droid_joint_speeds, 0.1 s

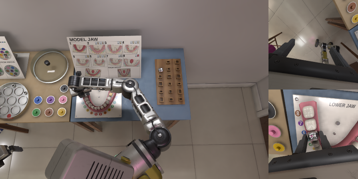R joints 75 13 -77 64 -107 92 -111, 538 -64 58, 0 0 -100, -33 -94 0, 37. L joints -24 125 26 97 121 -84 21, 414 375 259, 0 0 -100, 0 -100 0, 110. Torso joints 418. Base. Camera 60 -99 1207, 26 -19 -95, -61 -79 -1

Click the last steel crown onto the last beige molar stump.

[0.21, 0.16, 0.11, 0.24, 0.15, 0.27, 0.19, 0.66, 0.00, 0.00, 0.00, 0.00, 0.00, 0.00, 0.00, 0.00, 0.000, 0.000, 0.000, 0.00]
